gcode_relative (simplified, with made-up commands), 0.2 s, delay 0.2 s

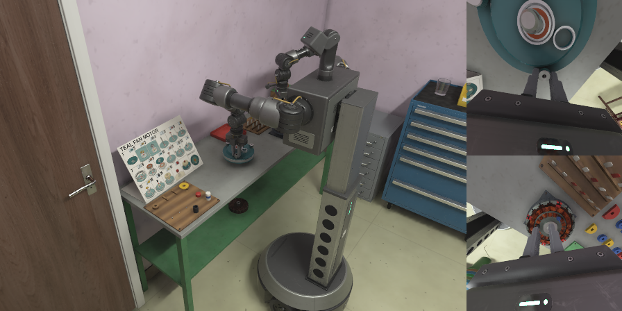R 448 -367 184, 0 1 -100, 73 -68 -1, 19. L 455 78 72, 0 1 -100, -99 -11 0, 23. Base. Camera -487 1381 1121, 50 -67 -55, -80 -59 0

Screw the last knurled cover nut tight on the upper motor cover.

T2 G91 G1 X0.1 Y0.0 Z0.0 A-0.3 B0.3 C-23.1 S14.8
